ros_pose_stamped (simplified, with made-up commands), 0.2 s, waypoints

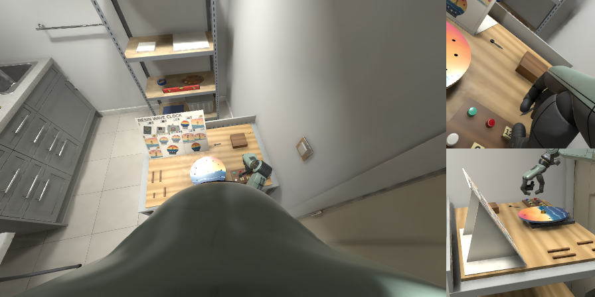R 505 -165 83, 1 0 -100, 99 11 1, 11, tips 22 35 129, 24 78 131, 7 52 89, -14 48 80. Base. Camera 99 -3 968, 53 -2 -85, -4 -100 0
pose: {position: {x: 0.5047, y: -0.1652, z: 0.0834}, orientation: {x: 0.666, y: 0.746, z: 0.002, w: 0.002}}
gripper: {position: 0.0110}
thumb: {thumb_x: 0.0223, thumb_y: 0.0350, thumb_z: 0.1288}
index: {index_x: 0.0237, index_y: 0.0777, index_z: 0.1308}
middle: {middle_x: 0.0075, middle_y: 0.0523, middle_z: 0.0894}
ring: {ring_x: -0.0136, ring_y: 0.0483, ring_z: 0.0796}
base: {forward: 0.0000, left: 0.0000, turn_left: 0.000}

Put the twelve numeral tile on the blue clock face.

pose: {position: {x: 0.5042, y: -0.1770, z: 0.0621}, orientation: {x: 0.655, y: 0.756, z: -0.001, w: 0.004}}
gripper: {position: 0.0116}
thumb: {thumb_x: 0.0223, thumb_y: 0.0349, thumb_z: 0.1287}
index: {index_x: 0.0238, index_y: 0.0771, index_z: 0.1304}
middle: {middle_x: 0.0074, middle_y: 0.0524, middle_z: 0.0896}
ring: {ring_x: -0.0136, ring_y: 0.0483, ring_z: 0.0797}
base: {forward: -0.0001, left: 0.0000, turn_left: 0.000}
